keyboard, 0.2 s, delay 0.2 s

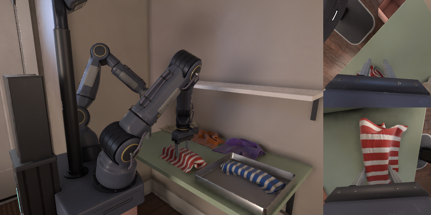R 102 450 954, 0 100 0, -76 0 -65, 59. L -73 388 1037, 0 100 0, 16 0 99, 35. Base. Camera 489, 0 22 98, 100 1 0

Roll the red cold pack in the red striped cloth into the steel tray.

R> d6 r19 s4 i1 l1 x6
